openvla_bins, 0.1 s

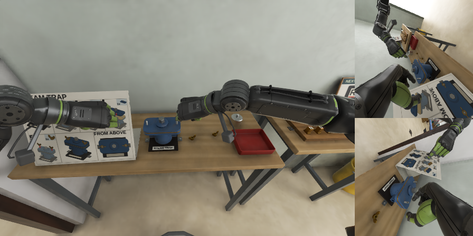R 36 5 537, -3 22 98, -100 3 -4, 19, tips 15 23 124, 15 71 125, 6 43 74, -10 40 66, -21 39 60. L -229 25 464, -3 19 98, -100 3 -4, 20, tips 15 -22 124, 16 -70 125, 6 -44 74, -10 -40 66, -21 -39 60. Base. Head -2 43. Camera 557, 0 -73 -68

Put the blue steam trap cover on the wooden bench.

111 123 132 128 128 128 52 128 128 128 128 128 128 128 128 128 128 128 128 128 128 128 127 128 128 128 128 128 52 128 128 128 128 128 128 128 128 128 128 128 128 128 128 128 128 128 128 128 128
